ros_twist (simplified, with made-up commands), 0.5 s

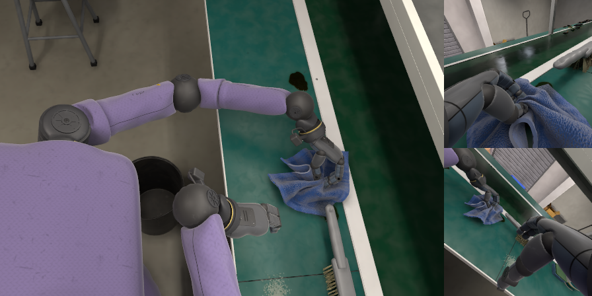R 524 -4 944, 0 0 -100, 100 0 0, 83, tips 17 -11 104, 26 92 107, 7 92 107. L 756 149 770, -16 -52 -84, -93 36 -5, 2, tips 19 -28 104, 26 -46 106, 7 -46 106. Camera 415 -280 1767, 9 48 -87, 99 -13 3

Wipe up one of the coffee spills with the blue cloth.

right_twist: {linear: {x: 0.000, y: 0.000, z: 0.000}, angular: {x: 0.00, y: 0.00, z: 0.00}}
right_gripper: {position: 0.083}
right_thumb: {thumb_x: 0.000, thumb_y: 0.000, thumb_z: 0.000}
right_index: {index_x: 0.000, index_y: 0.000, index_z: 0.000}
right_middle: {middle_x: 0.000, middle_y: 0.000, middle_z: 0.000}
left_twist: {linear: {x: 0.005, y: -0.115, z: 0.008}, angular: {x: -0.01, y: 0.00, z: 0.00}}
left_gripper: {position: 0.000}
left_thumb: {thumb_x: 0.000, thumb_y: 0.000, thumb_z: 0.000}
left_index: {index_x: 0.000, index_y: 0.002, index_z: -0.001}
left_middle: {middle_x: 0.000, middle_y: 0.000, middle_z: 0.000}
